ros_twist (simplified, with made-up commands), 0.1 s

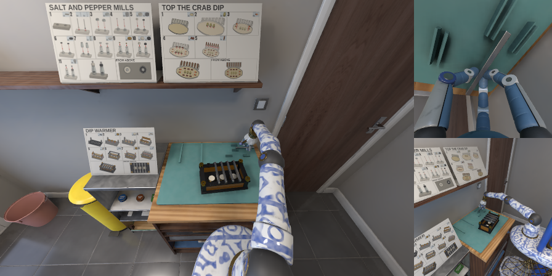R 765 -161 31, 28 2 -96, 96 0 28, 5, tips 0 -17 147, 6 4 146, -6 4 146. Base. Camera 25 150 755, 76 -1 -65, -2 -100 0

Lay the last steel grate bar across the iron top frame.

twist: {linear: {x: 0.000, y: 0.000, z: 0.000}, angular: {x: 0.00, y: 0.00, z: 0.00}}
gripper: {position: 0.023}
thumb: {thumb_x: 0.000, thumb_y: 0.017, thumb_z: -0.015}
index: {index_x: -0.018, index_y: -0.007, index_z: -0.023}
middle: {middle_x: 0.017, middle_y: -0.007, middle_z: -0.023}
cmd_vel: {linear: {x: 0.000, y: 0.000}, angular: {z: 0.00}}
